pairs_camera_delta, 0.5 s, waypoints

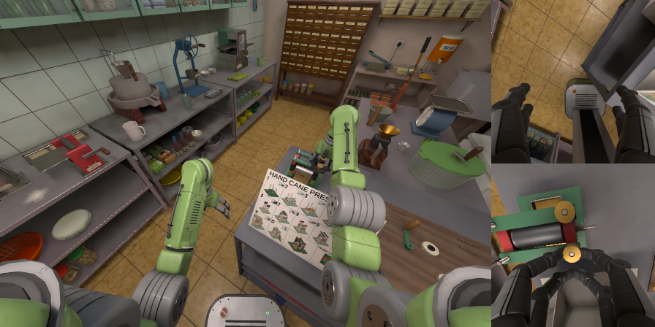R 328 20 730, -1 67 74, 77 48 -42, 19, tips 18 -19 146, 18 16 146, -18 5 146, -18 -5 145. L -144 200 675, 0 69 72, 100 1 -1, 126, tips 18 74 147, 18 -74 147, -18 -74 147, -18 74 147. Base. Camera 714, 0 -69 -72

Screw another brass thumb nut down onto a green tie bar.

R: position x=+4 y=+0 z=+0 rotation rx=-0.9 ry=-8.1 rz=-10.0 grip=+13 thumb thumb_x=+0 thumb_y=-7 thumb_z=+0 index index_x=+0 index_y=+8 index_z=+0 middle middle_x=+0 middle_y=+8 middle_z=+0 ring ring_x=+0 ring_y=-9 ring_z=+0 | L: position x=+0 y=+0 z=+0 | base forward=+0 left=+0 turn_left=+0.0
